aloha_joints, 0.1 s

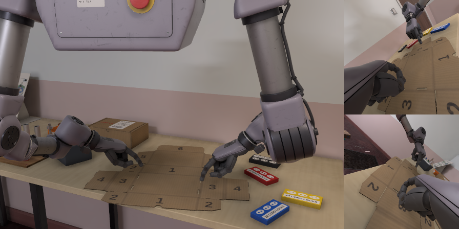R joints -6 17 80 -120 79 79, 329 -178 44, 1 8 -100, 3 100 8, 0, tips 33 78 95, 26 110 121, 5 40 64, -11 37 59, -27 36 54. L joints -20 14 89 -110 49 95, 329 150 51, 15 -20 -97, -58 78 -25, 0, tips 33 -78 94, 26 -110 121, 5 -40 64, -11 -38 59, -27 -36 54. Torso joints 587. Base. Camera -650 -213 533, 94 19 -27, 19 -98 -1
[-0.344, 0.239, 1.545, -1.916, 0.857, 1.653, 0.00, 0.033, -0.078, 0.094, 0.026, -0.110, 0.121, 0.005, -0.040, 0.064, -0.011, -0.038, 0.059, -0.027, -0.036, 0.054, -0.105, 0.288, 1.404, -2.103, 1.379, 1.378, 0.00, 0.033, 0.078, 0.095, 0.026, 0.110, 0.121, 0.005, 0.040, 0.064, -0.011, 0.037, 0.059, -0.027, 0.036, 0.054, 0.587, 0.000, 0.000, 0.000]

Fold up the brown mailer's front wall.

[-0.466, 0.173, 1.611, -1.868, 0.805, 1.557, 0.00, 0.033, -0.078, 0.095, 0.027, -0.109, 0.122, 0.005, -0.040, 0.064, -0.011, -0.037, 0.059, -0.027, -0.036, 0.054, -0.057, 0.206, 1.404, -2.221, 1.422, 1.408, 0.00, 0.033, 0.078, 0.094, 0.027, 0.109, 0.122, 0.005, 0.040, 0.064, -0.011, 0.037, 0.060, -0.027, 0.036, 0.054, 0.587, 0.000, 0.000, 0.000]
